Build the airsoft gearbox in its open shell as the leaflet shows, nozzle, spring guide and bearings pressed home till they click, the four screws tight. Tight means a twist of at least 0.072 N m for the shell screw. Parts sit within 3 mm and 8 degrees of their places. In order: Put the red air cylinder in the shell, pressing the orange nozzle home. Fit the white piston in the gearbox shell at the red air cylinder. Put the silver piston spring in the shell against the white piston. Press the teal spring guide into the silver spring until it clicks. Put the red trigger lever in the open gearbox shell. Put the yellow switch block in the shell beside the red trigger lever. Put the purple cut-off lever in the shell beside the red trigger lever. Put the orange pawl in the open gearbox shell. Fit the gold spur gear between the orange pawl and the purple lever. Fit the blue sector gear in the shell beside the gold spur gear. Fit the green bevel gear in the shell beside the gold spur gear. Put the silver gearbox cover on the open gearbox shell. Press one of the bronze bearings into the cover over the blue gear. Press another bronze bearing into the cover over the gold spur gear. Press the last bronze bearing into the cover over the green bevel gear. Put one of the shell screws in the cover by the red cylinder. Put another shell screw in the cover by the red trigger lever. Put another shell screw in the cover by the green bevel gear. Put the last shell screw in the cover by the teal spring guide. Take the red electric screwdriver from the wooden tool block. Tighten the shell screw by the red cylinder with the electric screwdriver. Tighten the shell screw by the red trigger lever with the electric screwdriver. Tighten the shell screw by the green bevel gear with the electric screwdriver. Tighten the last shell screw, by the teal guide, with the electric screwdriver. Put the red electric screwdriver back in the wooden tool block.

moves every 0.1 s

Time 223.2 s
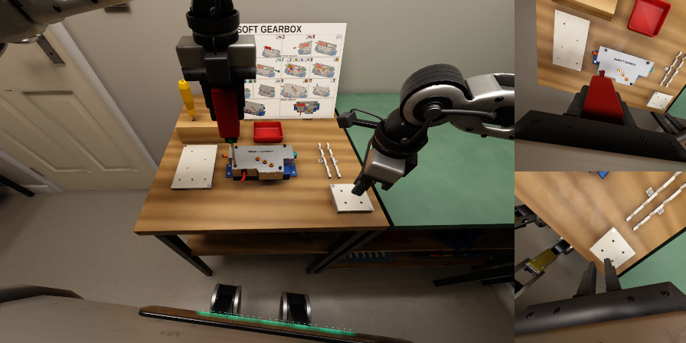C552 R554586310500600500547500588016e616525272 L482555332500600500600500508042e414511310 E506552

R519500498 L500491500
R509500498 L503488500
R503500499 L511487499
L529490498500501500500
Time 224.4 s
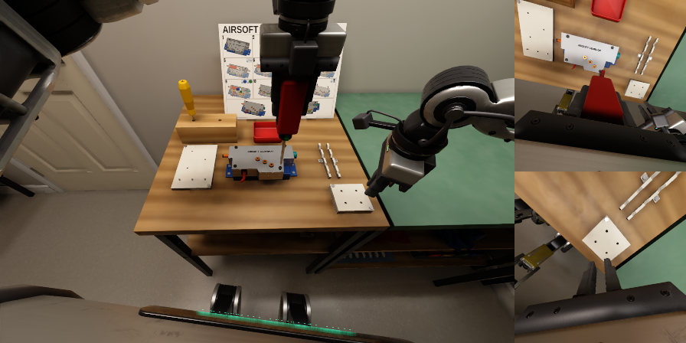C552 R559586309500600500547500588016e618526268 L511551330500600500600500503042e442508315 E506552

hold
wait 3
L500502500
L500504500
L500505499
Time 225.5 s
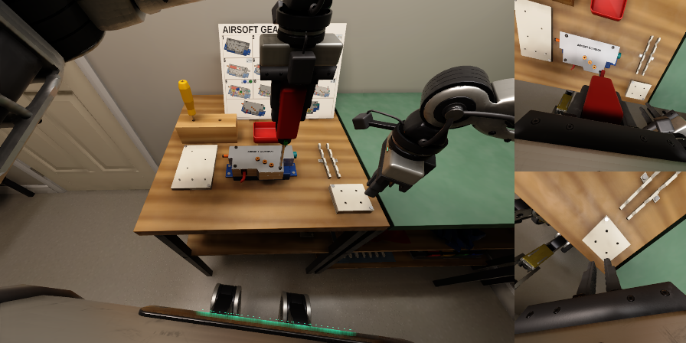C552 R560586309500600500547500588016e618526268 L511554330500600500600500503042e441509315 E506552

hold
hold
L500505500
L500508500
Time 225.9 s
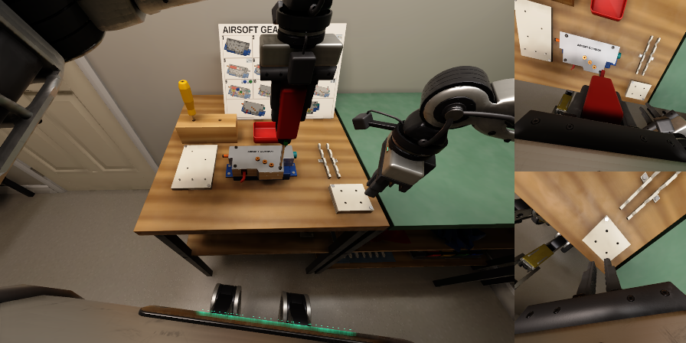C552 R560586309500600500547500588016e618526268 L511554330500600500600500503042e441510316 E506552

L500509500
L500509500500500500500
L500510501
hold
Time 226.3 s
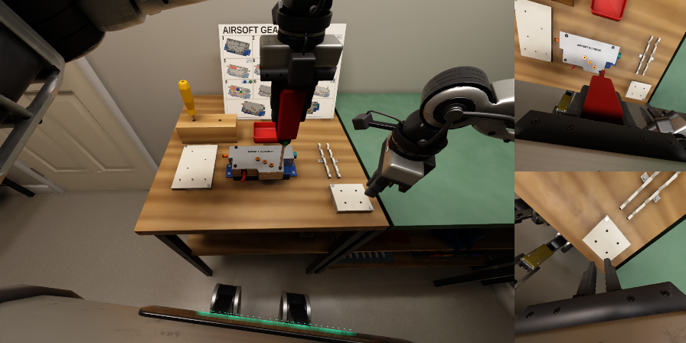C552 R560586309500600500547500588016e618526268 L511554330500600500600500503042e441510316 E506552

hold
hold
L500510500
hold
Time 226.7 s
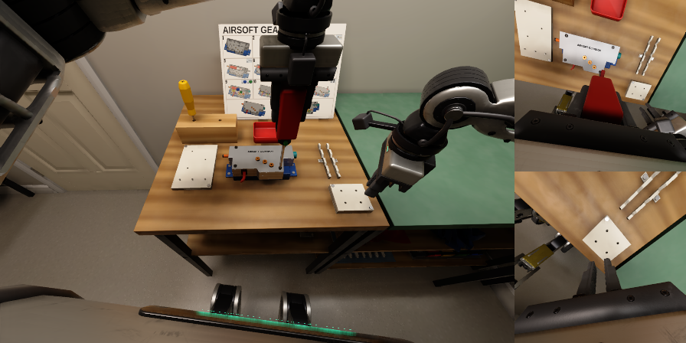C552 R560586309500600500547500588016e618526268 L511555330500600500600500503042e441510316 E506552

hold
L500510501
hold
L500510501
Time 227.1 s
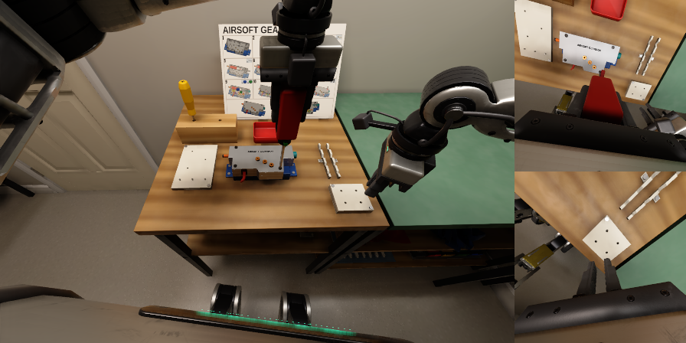C552 R560586309500600500547500588016e618526268 L511555330500600500600500503042e441510316 E506552

hold
L500510501
hold
L500510500
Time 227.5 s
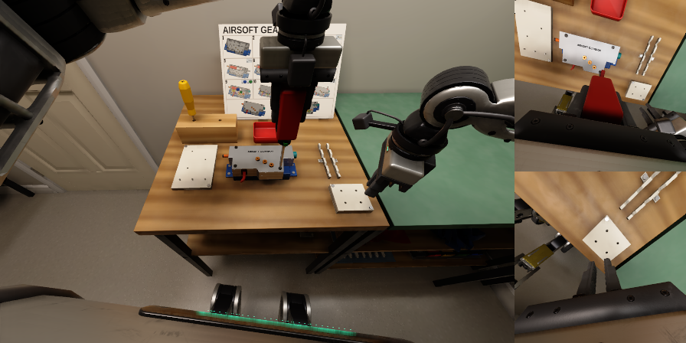C552 R560586309500600500547500588016e618526268 L511555330500600500600500503042e441510316 E506552

hold
L500510501
L500510501
hold
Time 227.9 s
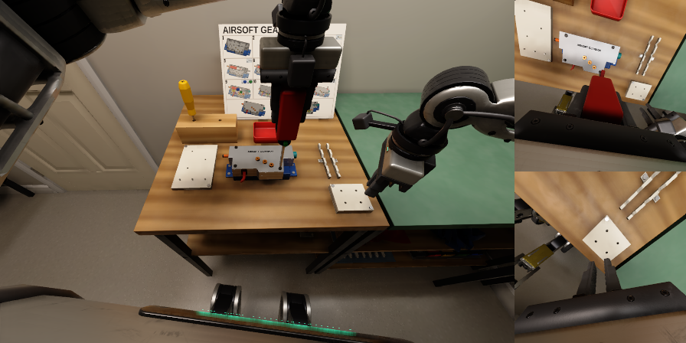C552 R560586309500600500547500588016e618526268 L511555330500600500600500503042e441510316 E506552

L500511501
hold
hold
hold
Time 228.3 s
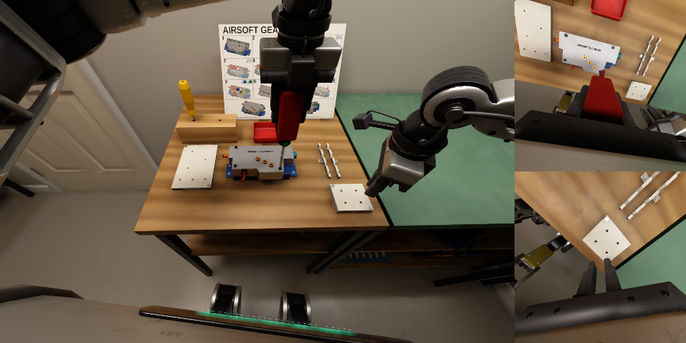C552 R560586309500600500547500588016e618526268 L511556330500600500600500503041e441510316 E506552

hold
L500509500
hold
hold
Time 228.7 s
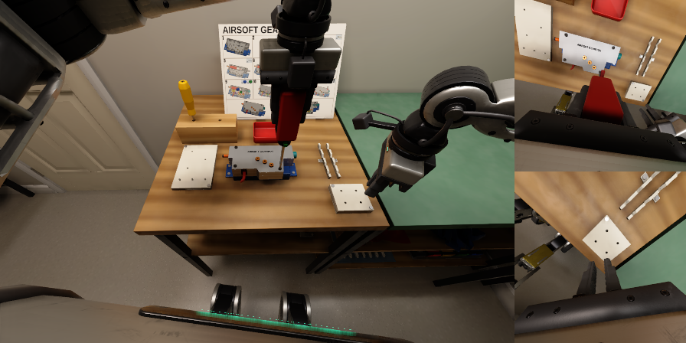C552 R560586309500600500547500588016e618526268 L511556330500600500600500504042e441510316 E506552

hold
hold
hold
hold
hold
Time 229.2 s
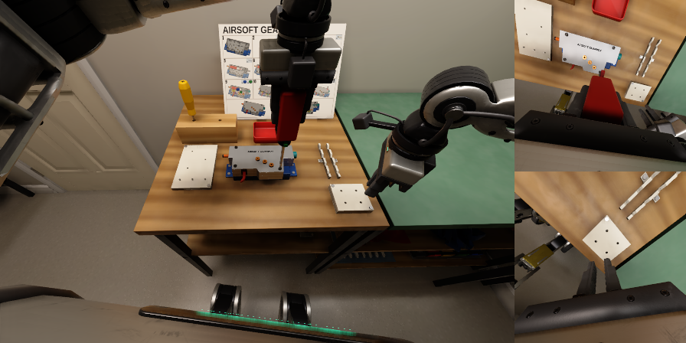C552 R560586309500600500547500588016e618526268 L511556330500600500600500505042e441510316 E506552

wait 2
L500505500500501500500
L500502500e500497499
L500500500500499500500
L500498500500497500500
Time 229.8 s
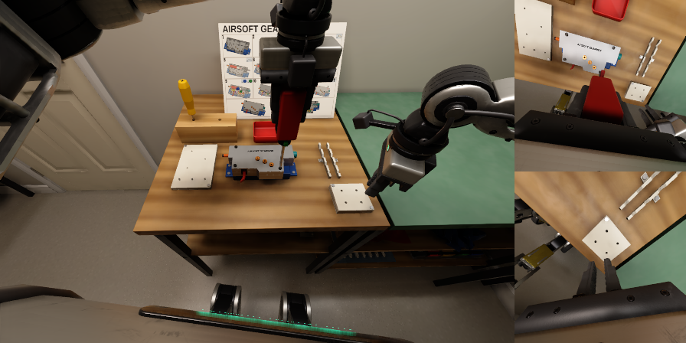C552 R560586309500600500547500588016e618526268 L511555330500600500600500506042e441509315 E506552

L500495500
L500491501
L501487506
L503486514500501500500
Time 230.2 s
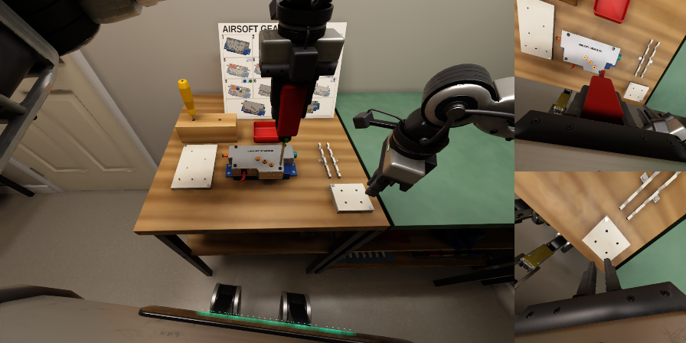C552 R560586309500600500547500588016e618526268 L511552331500600500600500508042e442507315 E506552

L508490533500502500500
L512496548500503500500
L510502543500503501500
L506504529
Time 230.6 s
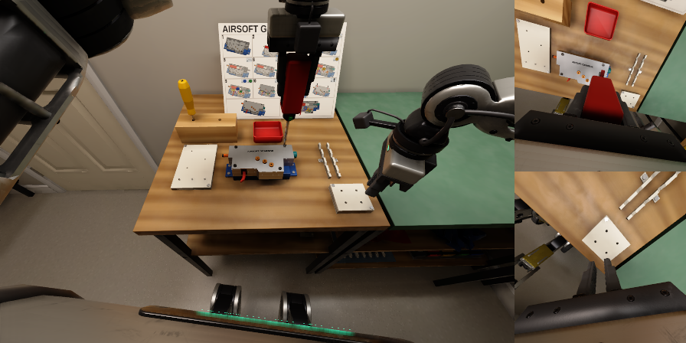C552 R559586309500600500547500588016e618526267 L515550346500600499600500504042e452508314 E506552

L503502514501501500500
L501501505
hold
hold
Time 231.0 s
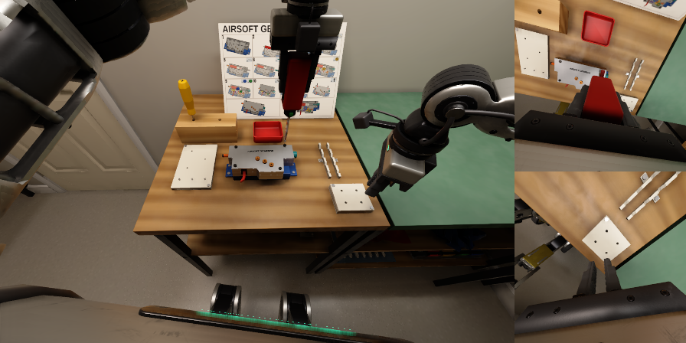C552 R560586309500600500547500588016e618526268 L516551350500600500600500503042e455509314 E506552

hold
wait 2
L500501500
L500503500
L500505500
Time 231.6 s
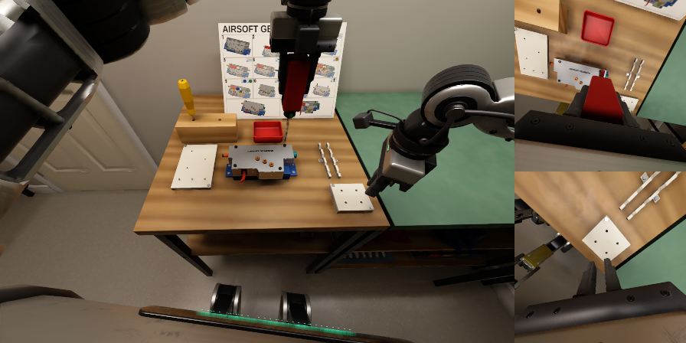C552 R560586309500600500547500588016e618526268 L516552350500600500600500503042e455509314 E506552

L500505500
L500504500
L500504500
hold
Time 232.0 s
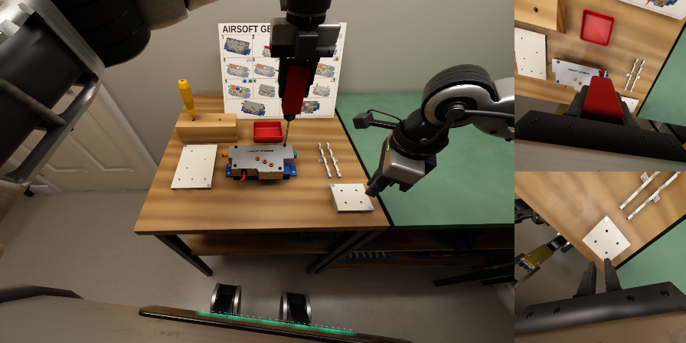C552 R560586309500600500547500588016e618526268 L516554350500600500600500503042e454510314 E506552

L500501500500500500500
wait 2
L500505500
L500508500
L500509500
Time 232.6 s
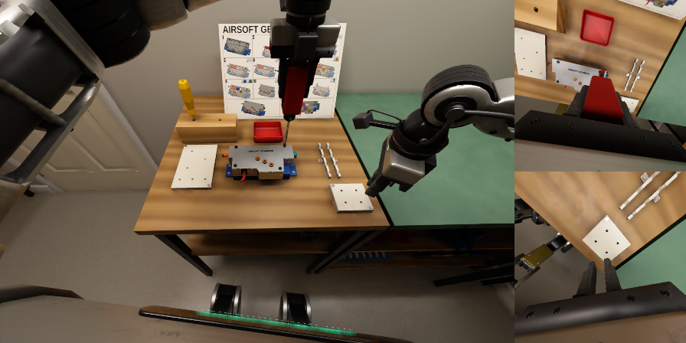C552 R560586309500600500547500588016e618526268 L516554351500600500600500503042e454510315 E506552

hold
L500510501
hold
hold
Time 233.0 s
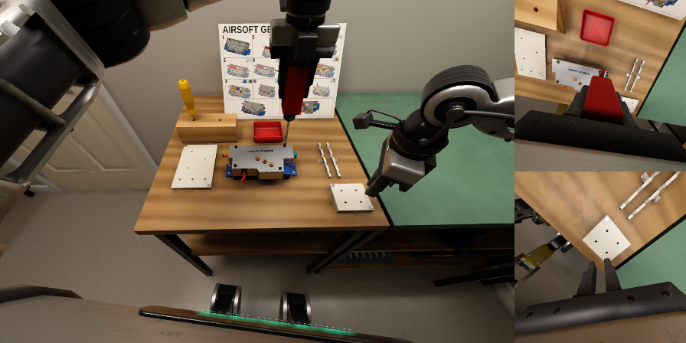C552 R560586309500600500547500588016e618526268 L516554351500600500600500503042e454510315 E506552

hold
hold
L500510501
hold
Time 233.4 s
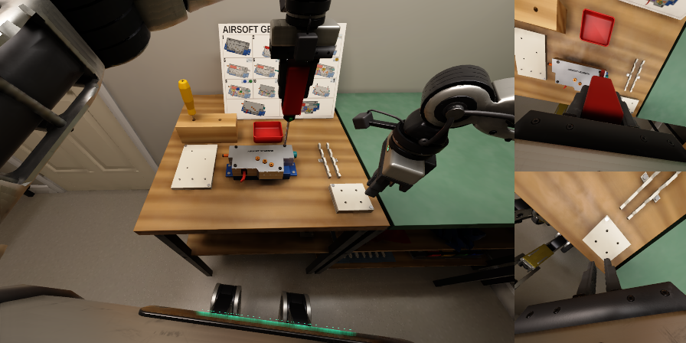C552 R560586309500600500547500588016e618526268 L516554351500600500600500503042e454511315 E506552

L500510501
hold
hold
L500510501
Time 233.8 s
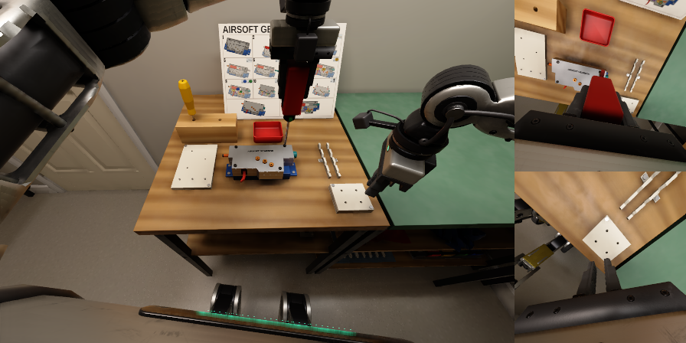C552 R560586309500600500547500588016e618526268 L516555351500600500600500503042e454511315 E506552

hold
L500510501
hold
L500510501
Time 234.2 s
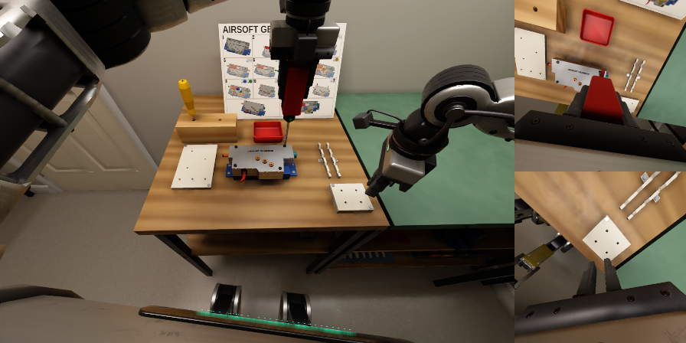C552 R560586309500600500547500588016e618526268 L516555351500600500600500503042e454511315 E506552

hold
L500510501
hold
L500510500
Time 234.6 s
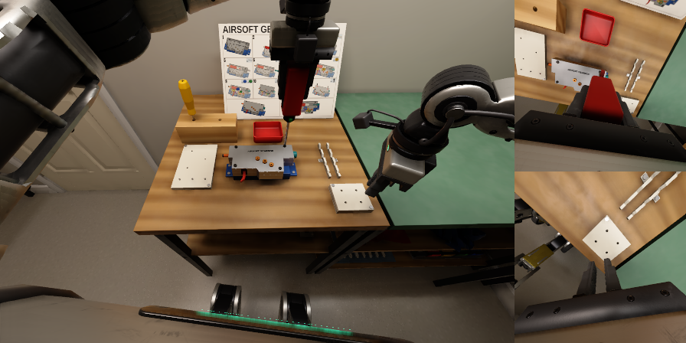C552 R560586309500600500547500588016e618526268 L516555351500600500600500503042e454511315 E506552

hold
L500510501
L500510501
hold
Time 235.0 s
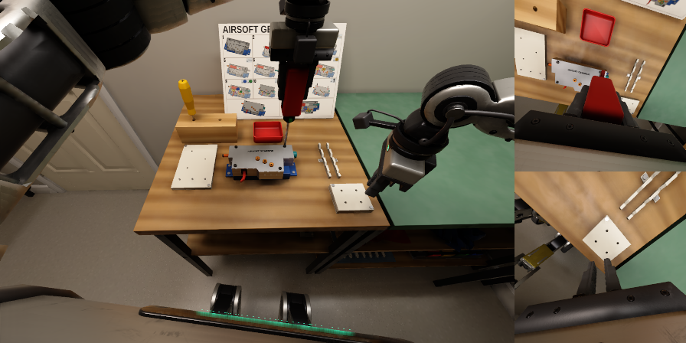C552 R560586309500600500547500588016e618526268 L516555351500600500600500504041e454511315 E506552

hold
hold
hold
hold
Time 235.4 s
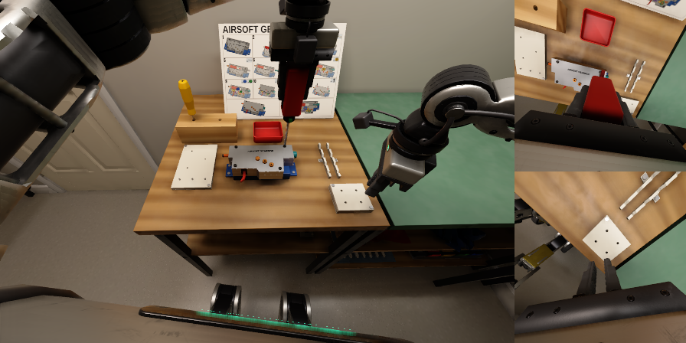C552 R560586309500600500547500588016e618526268 L516555351500600500600500505042e454511315 E506552

hold
hold
hold
hold
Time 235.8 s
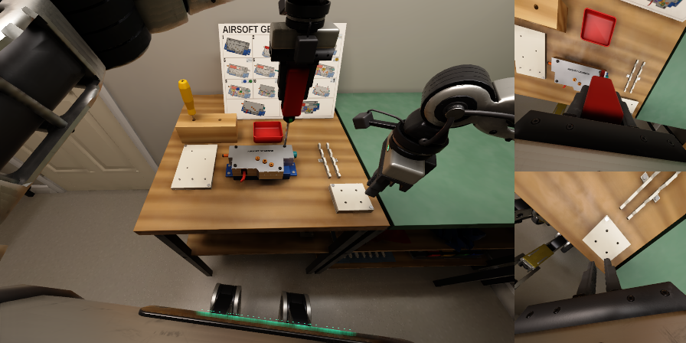C552 R560586309500600500547500588016e618526268 L516555351500600500600500506042e454511315 E506552

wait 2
L500505500500502500500
L500502500500501500500
L500500500500499500500
L500498500500497500500
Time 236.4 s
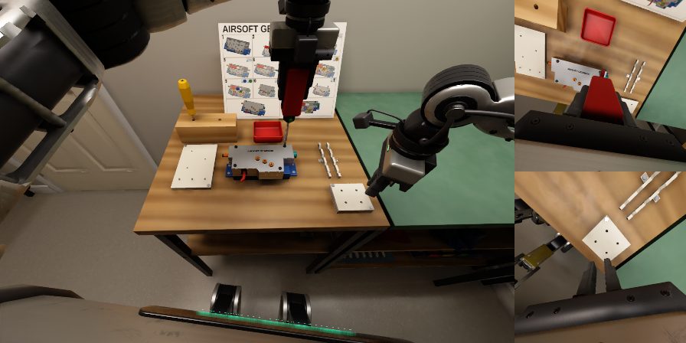C552 R560586309500600500547500588016e618526268 L516555350500600500600500506042e454511315 E506552

L500494500
L500490500
L499483501
L494479504
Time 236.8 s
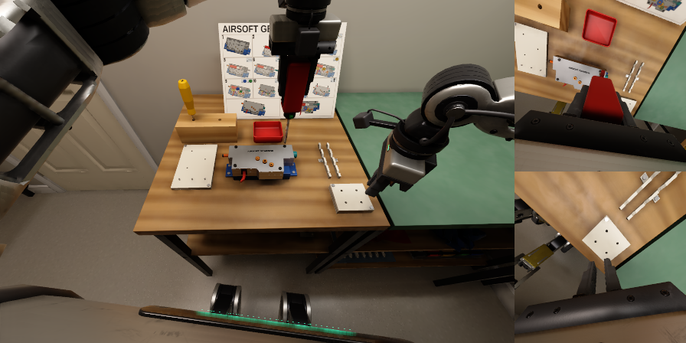C552 R560586309500600500547500588016e618526268 L516552351500600500600500508042e455509314 E506552

L477480514500501500500
L458486525
L446493532500501500500
L443497534500502500500
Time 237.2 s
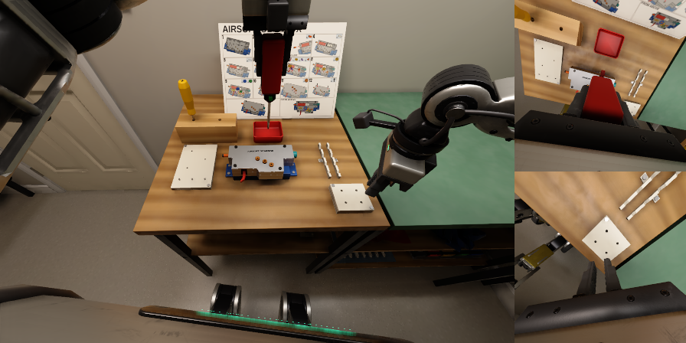C552 R560586309500600500547500588016e618526268 L501546359500600500600500507042e446507314 E506552

L442499534500502500500
L442499534500502501500
L443500533500502501500
L448502530500502500500
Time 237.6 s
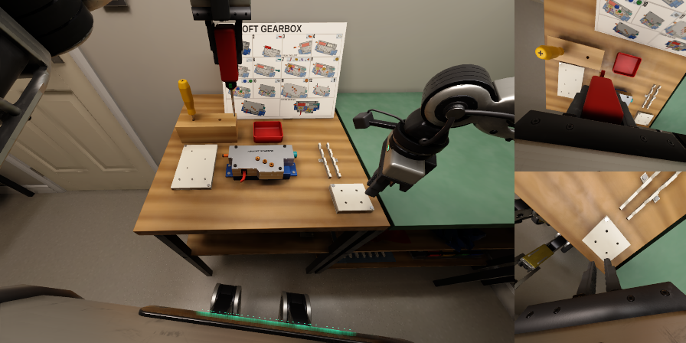C552 R560586309500600500547500588016e618526267 L476546374500600500600500504042e438508315 E506552

L464508521
L482514511
L495511504
hold
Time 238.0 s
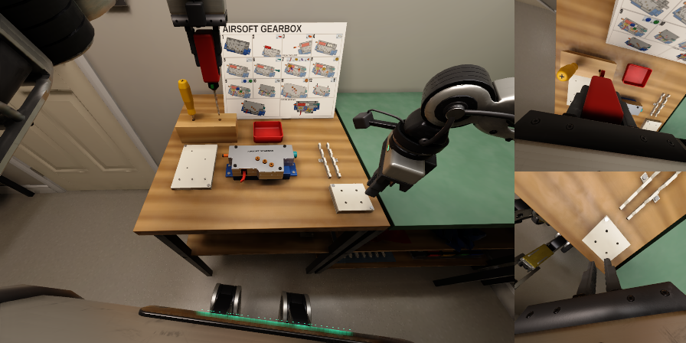C552 R560586309500600500547500588016e618526267 L465550380500600500600500503042e437511315 E506552

hold
hold
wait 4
L501503500
L501507500
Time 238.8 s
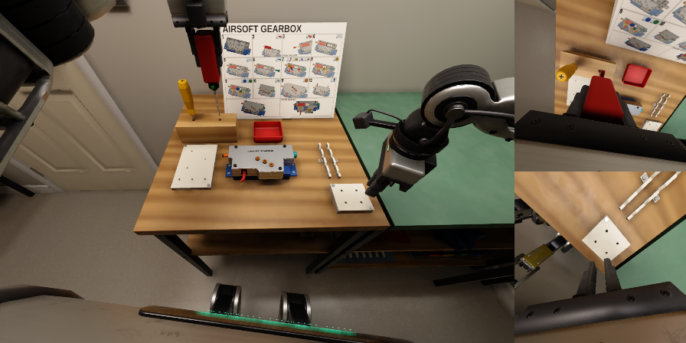C552 R560586309500600500547500588016e618526268 L466551380500600500600500503042e437511315 E506552

L500511500
L499514500
L500519499
L500523499
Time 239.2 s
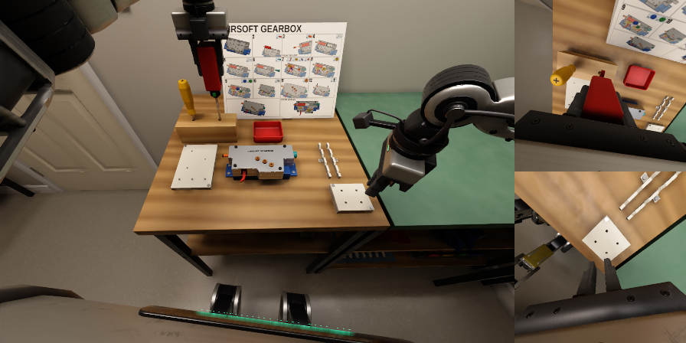C552 R560586309500600500547500588016e618526268 L466557380500600500600500503041e434514316 E506552

L500528500
L500539501
L500546502498501500500
L500531502
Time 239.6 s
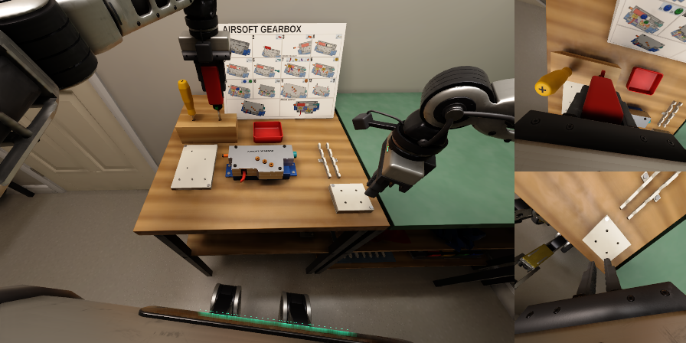C552 R560586309500600499547500588016e618526267 L466569379500600499600500503042e432519316 E506552

hold
L501498499
hold
hold
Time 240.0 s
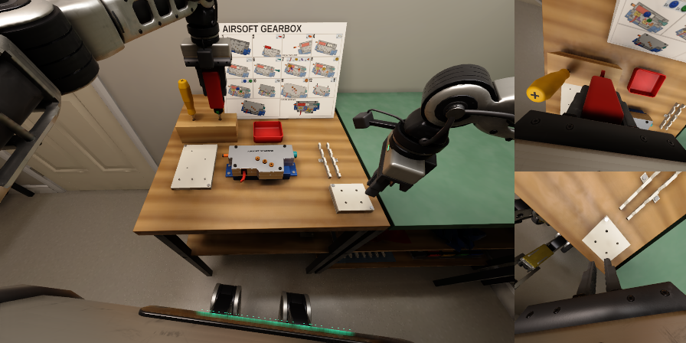C552 R560586309500600500547500588016e618526267 L466570379500600500600500502042e431520316 E506552

L500499500500500500518
hold
hold
hold
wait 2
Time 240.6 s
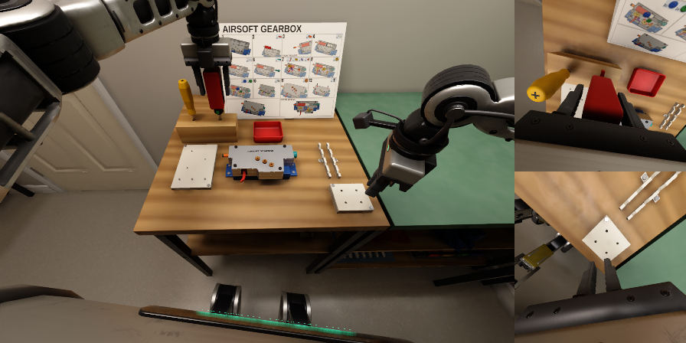C552 R560586309500600500547500588016e618526268 L466570380500600500600500502060e432520316 E506552

hold
hold
hold
L499501500
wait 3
L500491500
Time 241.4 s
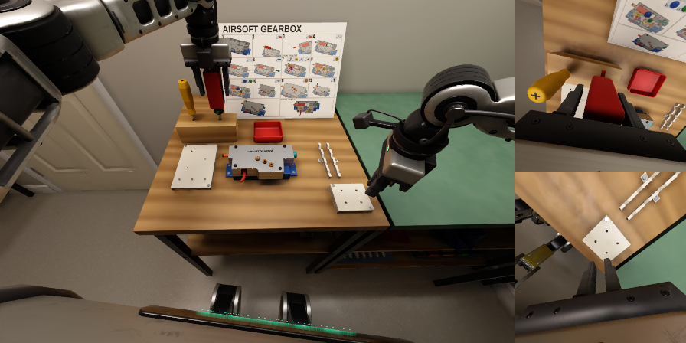C552 R560586309500600500547500588016e618526268 L465570380500600500600500502060e431520316 E506552

L500479500
L501461500
L500449498
L497444489
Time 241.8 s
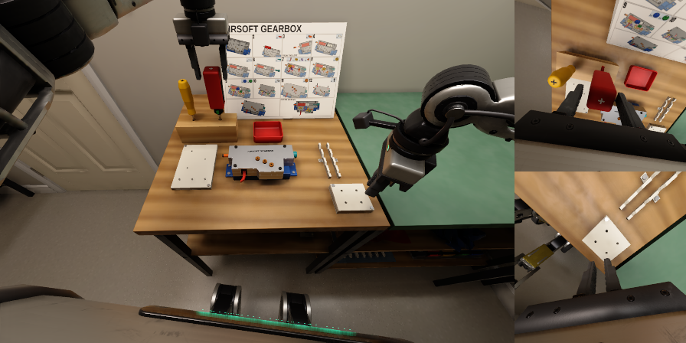C552 R560586309500600500547500588016e618526268 L465555379500600500600500502060e434513316 E506552

L493450479500500500520
L489471468
L487492461e450495486
L485506457
